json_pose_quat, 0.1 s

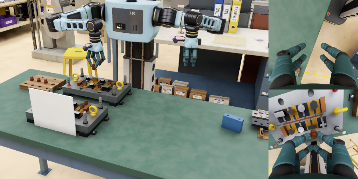R 364 -84 148, 1 0 -100, -22 -98 0, 14, tips 18 -13 131, 19 17 131, -19 5 128, -19 -6 128. L 308 423 219, 0 1 -100, -95 -30 0, 38, tips 19 27 131, 19 -27 131, -19 -27 131, -19 28 131. Base. Camera 1655 651 717, -84 -33 -44, -37 93 1
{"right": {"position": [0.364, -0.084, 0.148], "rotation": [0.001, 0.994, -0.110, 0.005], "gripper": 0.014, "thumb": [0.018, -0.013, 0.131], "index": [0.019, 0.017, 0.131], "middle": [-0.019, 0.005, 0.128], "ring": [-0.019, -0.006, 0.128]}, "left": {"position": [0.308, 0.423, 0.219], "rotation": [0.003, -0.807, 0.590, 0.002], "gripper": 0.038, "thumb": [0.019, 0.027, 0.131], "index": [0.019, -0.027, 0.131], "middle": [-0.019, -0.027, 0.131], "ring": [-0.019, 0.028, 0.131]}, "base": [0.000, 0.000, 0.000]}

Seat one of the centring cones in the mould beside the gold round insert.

{"right": {"position": [0.335, -0.016, 0.131], "rotation": [-0.004, 0.999, -0.036, 0.001], "gripper": 0.000, "thumb": [0.018, 0.000, 0.126], "index": [0.019, -0.004, 0.122], "middle": [-0.019, -0.005, 0.123], "ring": [-0.019, 0.004, 0.122]}, "left": {"position": [0.308, 0.423, 0.218], "rotation": [0.002, -0.807, 0.590, 0.002], "gripper": 0.039, "index": [0.019, -0.028, 0.131], "ring": [-0.019, 0.027, 0.131]}}
